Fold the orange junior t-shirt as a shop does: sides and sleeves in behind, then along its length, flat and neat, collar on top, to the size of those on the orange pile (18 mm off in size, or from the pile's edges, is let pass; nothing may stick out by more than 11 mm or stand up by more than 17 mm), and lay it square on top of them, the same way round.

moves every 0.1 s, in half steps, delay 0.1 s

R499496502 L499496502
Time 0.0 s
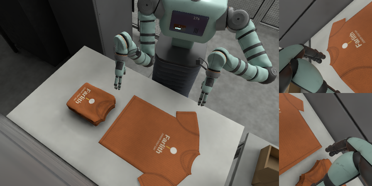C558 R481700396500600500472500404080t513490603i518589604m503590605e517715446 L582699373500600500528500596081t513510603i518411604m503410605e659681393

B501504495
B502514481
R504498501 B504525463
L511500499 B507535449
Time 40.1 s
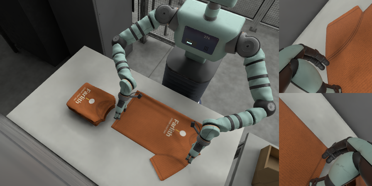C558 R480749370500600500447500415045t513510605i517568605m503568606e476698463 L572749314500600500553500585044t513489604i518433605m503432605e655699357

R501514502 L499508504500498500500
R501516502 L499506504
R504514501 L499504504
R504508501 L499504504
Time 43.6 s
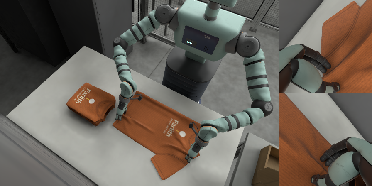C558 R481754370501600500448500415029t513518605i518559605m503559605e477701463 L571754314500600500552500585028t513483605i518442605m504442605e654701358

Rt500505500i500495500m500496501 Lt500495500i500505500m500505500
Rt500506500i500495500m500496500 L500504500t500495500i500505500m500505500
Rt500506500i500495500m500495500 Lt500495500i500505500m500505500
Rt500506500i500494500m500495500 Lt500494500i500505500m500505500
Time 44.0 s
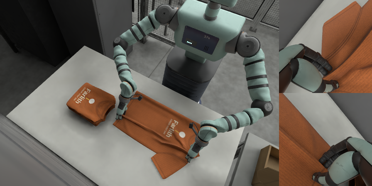C558 R481754370501600500448501415017t513523605i518553606m503553605e477701463 L571754314500600500552500585017t513478605i518448605m504449605e654701358

Rt500506500i500494500m500495500 L501502502t500494500i500505500m500505500
Rt500507499i500494500m500495500 Lt500494500i500505500m500505500
Rt500507499i500494500m500495500 Lt500494500i500505500m500505500
Rt500507499i500494499m500495500 Lt500493500i500505500m500505500
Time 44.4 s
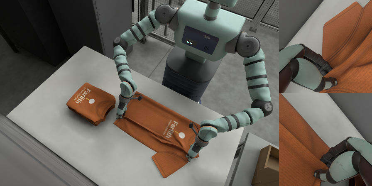C558 R481754370501600500448501415004t513529605i518546606m503547605e477701463 L571754314500600500552500585006t513473605i518454606m504455605e654701358

Ri500493499m500495500 L502504501t500493499i500506499m500505500
Ri500494498m500495500 Lt500492499i500506498m500505499
Rt500501500i500498500m500494500 L500504500t500495499i500505499
Rt500504499i499498499m500499499 Lt502481493i498510496m500505497
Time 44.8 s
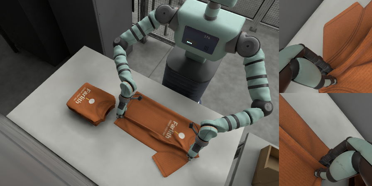C558 R481754370501600500448500415002t513529605i518544606m503543606e477701463 L571754314500600500552500585002t513472606i518457605m504457606e654701358

Rt501519493i498488495m500495497 L502504501t504467484i497519490m500510494
Rt504533484i497478489m501490494 L502502501t506458474i497526484m501514491
R499502502t506541475i497472484m501486492 Lt506459475
hold
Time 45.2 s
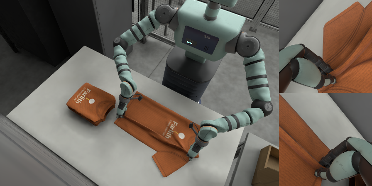C558 R481754370501600500448501415000t513530605i517543606m502543605e477701463 L571754314500600500552500585000t512470605i518458605m502459605e654701358

L501502502
L501504502
hold
L502502501
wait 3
L502504501
hold
hold
R502504501
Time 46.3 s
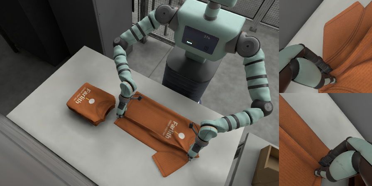C558 R481754370501600500448501415000t514530605i518542606m504543605e477701463 L571754314500600500552500585000t513470605i518458605m503459605e654701358

hold
hold
R499502502
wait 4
R501494502 L503494503
R503484505499502502500 L503484503
R502474507 L505474504
R503468509 L506468508
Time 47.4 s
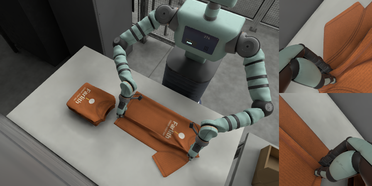C558 R481753370500600500447500415000t514530605i518542606m504543605e477700463 L572753314500600500552500585000t513470605i518458605m503459605e654700358

R505466512 L505466510
R505466512 L505466510
R505468510 L508466509
R505468510502500499500 L507468511
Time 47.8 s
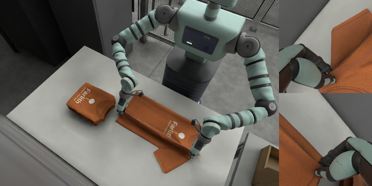C558 R482746372500600500447500415000t514530605i518542606m504542605e475697465 L573746316500600500552500585000t513470605i518458605m503459605e657697357

R507466512 L507468512502500499500
R509466513502500499500 L509468513505500497500
R508468515505500497500 L509468513505500497500
R508470515506500495500 L508468515505500497500
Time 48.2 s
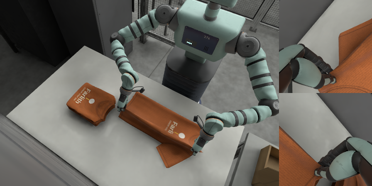C558 R483738375501600502447502415000t514530605i518542606m504542605e473693466 L575739318501600502552498585000t513470605i518458605m503459605e659693356

R508472515506500495500 L508470515505500497500
R509474513505500497500 L509474513505502497500
R507476512505500497500 L509478513505500497500
R507480512505500497500 L507480512505500497500
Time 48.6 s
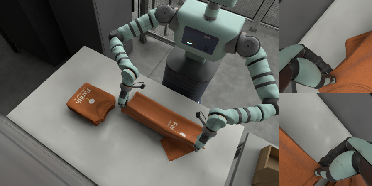C558 R485733378503600505447506415000t514530605i518542606m504542605e471690467 L576733321503600505553494585000t513470605i518458605m503459605e661689355

R504488507 L504486507
R501494502
L501498502501500498500
hold
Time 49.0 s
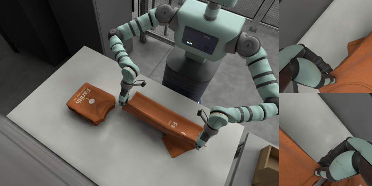C558 R486731379504600507447508416000t514530605i518542606m504542605e471689466 L577731322504600507553492585000t513470605i518458605m503459605e661688355

hold
hold
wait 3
R503486505502500499500 L503486505
R505476510 L504476507502500501500
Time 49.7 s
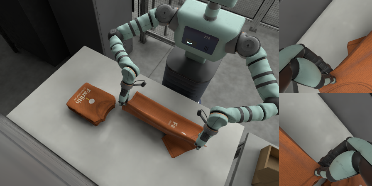C558 R486730379505600508447509416000t514530605i518542606m504542605e471688466 L577730323505600507552491585000t513470605i518458605m503459605e661688355

R507472512502500499500 L505472510502500499500
R508472515 L509470513502500499500
R508470515503498497500 L510468515504500499500
R510468515503498497500 L509468517505500497500
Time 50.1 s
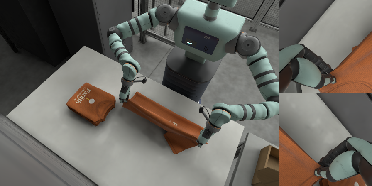C558 R487725382506599509448511416000t514530605i518542606m504542605e470685467 L579724325505599510552489584000t513470605i518458605m503459605e662684354

R511470518505500497500t505541475 L509470517
R513470520505500497500 L511470520505500497500
R512470522505500497500 L514470523505500497500
R515472525505500497500 L515470525505500497500
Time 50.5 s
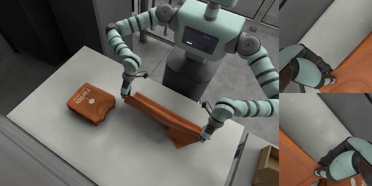C558 R490719385508599512448514416000t514530605i518542606m504542605e469681468 L581719328507599512552486584000t513470605i518458605m503459605e664681354

R517472528505500497500 L517472528505500497500
R518474530505500497500 L519474528505500497500
R519476533506500495500 L518476530506500495500
R519478533506500495500 L519478533506500495500
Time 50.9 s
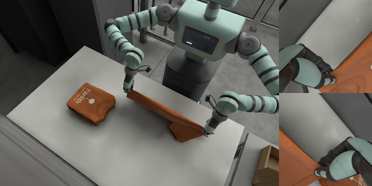C558 R493714391510598515448518416000t514530605i518542606m504542605e467676470 L585714334509598515552482584000t513470605i518458605m503459605e667676354

R519480533507500496500 L519480533507500496500
R519482533507500496500 L519482533507500496500
R519484533507500496500 L519484533506500495500
R519486533 L519486533507500496500
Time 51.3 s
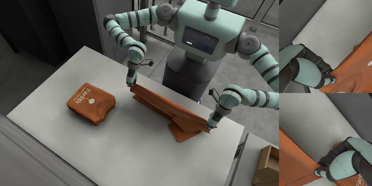C558 R498710398513597520449523417000t514530605i518542606m504542605e466671473 L589710342512597519551477583000t513470605i518458605m503459605e670671355

R518488532505500497500 L520488531507500496500
R518490530507500496500 L520490531505500497500
R518492530507500496500 L518492530505500497500
R519494528506500495500 L517494528505500497500
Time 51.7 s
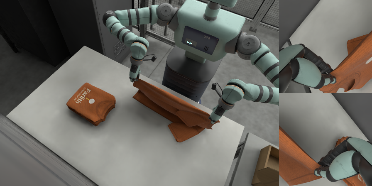C558 R502708406515596524449529419000t514530605i518542606m504541605e465667476 L594708349514596524550472582000t513470605i518458605m503459605e674666356

R517494528505500497500 L517494528505500497500
R515494527505500497500 L515494527505500497500
R514496523 L514496523505500497500
R513498520502500499500 L513496520
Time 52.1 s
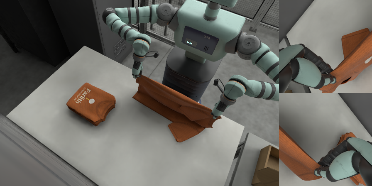C558 R505708411517595527450532420000t514530605i518542606m504541605e465665478 L597708354516595526550469581000t513470605i518458605m503459605e676664358

R507496512 L509496513502500499500
R503496505
hold
hold
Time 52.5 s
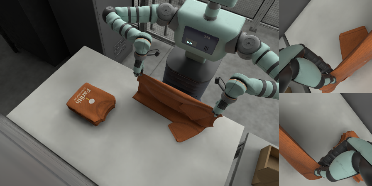C558 R507708413517595527450532420000t514530605i518542606m504541605e465664479 L598708356517595528550468581000t513470605i518458605m503459605e677663358

hold
hold
hold
hold
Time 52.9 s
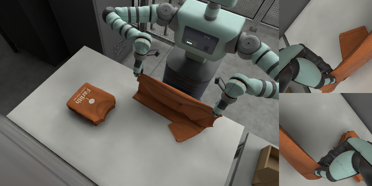C558 R507708413517595528450532420000t514530605i518542606m504541605e465664479 L598708356517595528550468581000t513470605i518458605m503459605e677663358

hold
hold
hold
hold
